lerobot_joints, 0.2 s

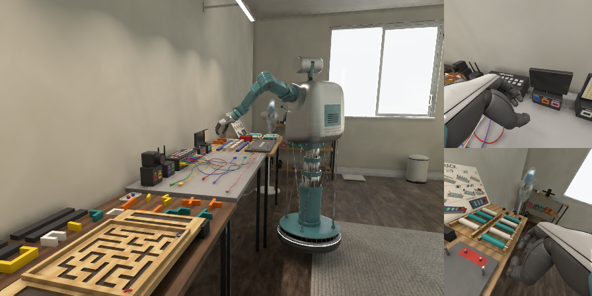R joints 32 24 -24 115 2 -98 82, 541 -235 188, 33 27 -90, 64 -77 0, 9, tips 18 30 106, 18 64 108, 6 43 74. L joints 58 119 -91 124 22 -44 149, 293 620 190, 51 -3 -86, -5 -100 0, 28, tips 15 -26 124, 21 -68 125, 4 -68 125. Torso joints 351. Base. Camera -1371 1737 436, 82 -55 -18, -56 -83 0
{"right_j1.pos": 31.9, "right_j2.pos": 23.7, "right_j3.pos": -23.6, "right_j4.pos": 115.3, "right_j5.pos": 2.1, "right_j6.pos": -98.0, "right_j7.pos": 82.3, "right_grip.pos": 9, "right_thumb_x.pos": 17.6, "right_thumb_y.pos": 29.9, "right_thumb_z.pos": 106.1, "right_index_x.pos": 17.5, "right_index_y.pos": 64.3, "right_index_z.pos": 108.1, "right_middle_x.pos": 6.3, "right_middle_y.pos": 43.5, "right_middle_z.pos": 74.3, "left_j1.pos": 58.2, "left_j2.pos": 119.3, "left_j3.pos": -91.5, "left_j4.pos": 124.1, "left_j5.pos": 21.7, "left_j6.pos": -43.8, "left_j7.pos": 149.2, "left_grip.pos": 29, "left_thumb_x.pos": 15.2, "left_thumb_y.pos": -25.6, "left_thumb_z.pos": 124.5, "left_index_x.pos": 21.1, "left_index_y.pos": -68.3, "left_index_z.pos": 125.3, "left_middle_x.pos": 3.7, "left_middle_y.pos": -68.4, "left_middle_z.pos": 125.3, "t1.pos": 351.4, "forward.pos": 0.0, "left.pos": 0.0, "turn_left.pos": 0.0}

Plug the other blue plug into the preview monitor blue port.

{"right_j1.pos": 31.9, "right_j2.pos": 23.7, "right_j3.pos": -23.7, "right_j4.pos": 115.3, "right_j5.pos": 2.1, "right_j6.pos": -98.0, "right_j7.pos": 82.3, "right_grip.pos": 9, "right_thumb_x.pos": 17.7, "right_thumb_y.pos": 29.6, "right_thumb_z.pos": 106.2, "right_index_x.pos": 17.5, "right_index_y.pos": 64.0, "right_index_z.pos": 108.0, "right_middle_x.pos": 6.2, "right_middle_y.pos": 43.4, "right_middle_z.pos": 73.7, "left_j1.pos": 56.7, "left_j2.pos": 119.6, "left_j3.pos": -94.6, "left_j4.pos": 122.6, "left_j5.pos": 17.5, "left_j6.pos": -37.1, "left_j7.pos": 146.0, "left_grip.pos": 29, "left_thumb_x.pos": 15.3, "left_thumb_y.pos": -25.4, "left_thumb_z.pos": 124.4, "left_index_x.pos": 21.1, "left_index_y.pos": -68.4, "left_index_z.pos": 125.2, "left_middle_x.pos": 3.7, "left_middle_y.pos": -68.5, "left_middle_z.pos": 125.2, "t1.pos": 351.4, "forward.pos": 0.0, "left.pos": 0.0, "turn_left.pos": 0.0}
